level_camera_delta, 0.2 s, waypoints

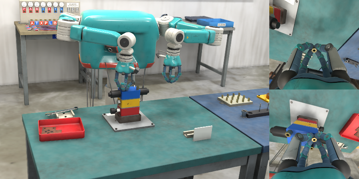R -20 527 1492, -1 100 0, -99 -1 17, 9, tips 0 -11 123, 11 0 123, 0 11 123, -10 0 123. L 202 515 1600, 2 100 1, -5 -1 100, 8, tips 0 11 122, 11 0 123, 0 -10 123, -11 0 122. Base. Camera 707, 2 34 94, 100 -5 0

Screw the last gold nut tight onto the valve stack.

R500499499499561500491t500512493i481500488m500481488r519500488 L499485506501500500492t500486492i482504489m499516491r518504490 B500500500
